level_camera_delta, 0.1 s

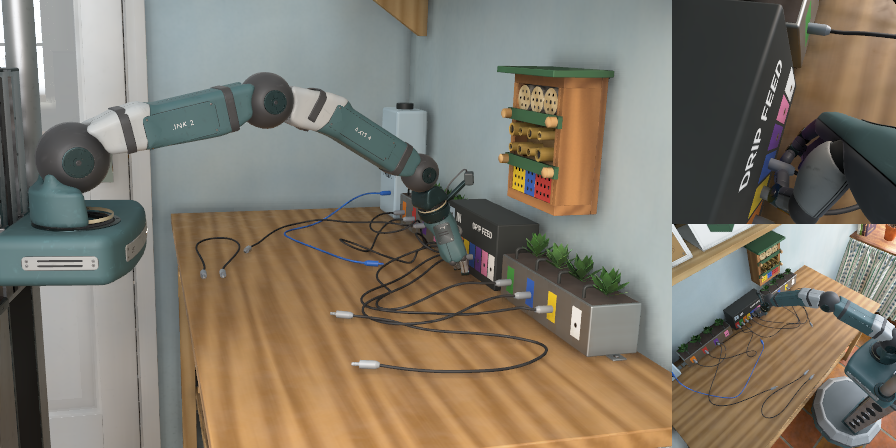R 280 445 1634, 40 56 73, 12 76 -64, 2, tips 17 35 106, 18 59 109, 7 46 62. Base. Camera 479, 0 22 97, 100 -2 0

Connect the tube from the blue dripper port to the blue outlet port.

R499500501500500500509t500489500i500511499m500499503 B500500500
